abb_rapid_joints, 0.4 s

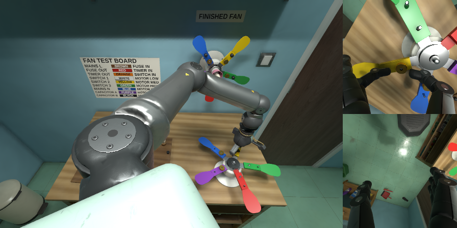R joints -38 143 48 102 -76 37 54, 521 -270 453, 0 0 -100, 0 100 0, 126, tips 0 -75 145, 23 74 147, 0 74 147, -23 74 147. L joints 86 43 -109 79 -66 -3 141, 594 329 123, 7 2 -100, -97 -24 -7, 36, tips 0 28 129, 23 -102 130, 0 -26 131, -23 -102 130. Torso joints 873. Base. Head 64 42. Camera 93 75 786, 32 66 -67, 90 -44 0
T_ROB_R: MoveAbsJ [-38.0,143.0,47.9,102.0,-76.1,37.0,54.4], vmax, fine, tool0;
T_ROB_R: g_MoveTo 126.1;
T_ROB_R: Set_thumb [0.0,-75.3,145.1];
T_ROB_R: Set_index [23.0,73.6,146.7];
T_ROB_R: Set_middle [0.0,73.6,146.7];
T_ROB_R: Set_ring [-23.0,73.6,146.7];
T_ROB_L: MoveAbsJ [86.0,43.5,-108.8,79.4,-65.7,-2.6,140.7], vmax, fine, tool0;
T_ROB_L: g_MoveTo 35.8;
T_ROB_L: Set_thumb [0.0,27.6,128.8];
T_ROB_L: Set_index [23.0,-101.7,129.8];
T_ROB_L: Set_middle [0.0,-25.9,130.5];
T_ROB_L: Set_ring [-23.0,-101.6,129.9];
Set_torso [873.0];
Set_base [0.0,0.0,0.0];
Set_head [63.8,42.3];

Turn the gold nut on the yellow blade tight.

T_ROB_L: MoveAbsJ [84.3,43.1,-106.8,78.6,-66.9,-4.2,150.5], vmax, fine, tool0;
T_ROB_L: g_MoveTo 35.9;
T_ROB_L: Set_thumb [0.0,27.5,128.9];
T_ROB_L: Set_index [23.0,-102.4,129.0];
T_ROB_L: Set_middle [0.0,-26.5,130.4];
T_ROB_L: Set_ring [-23.0,-102.1,129.4];
